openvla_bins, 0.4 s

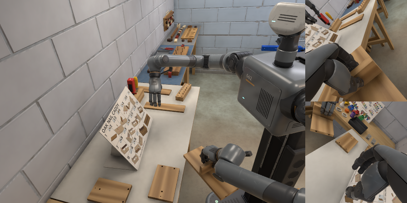R 33 -1 1161, 8 82 56, -13 57 -81, 42, tips 17 18 123, 26 76 124, 6 76 125, -15 76 121. L 271 282 928, 5 78 63, 38 57 -73, 9, tips 17 -33 123, 25 -59 125, 6 -58 124, -13 -56 121. Base. Camera 892, -8 -82 -57

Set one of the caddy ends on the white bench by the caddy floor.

128 128 128 128 128 128 111 128 128 128 128 128 128 128 128 128 128 128 128 128 128 128 128 128 128 0 128 128 128 128 128 128 128 128 128 127 127 128 101 126 163
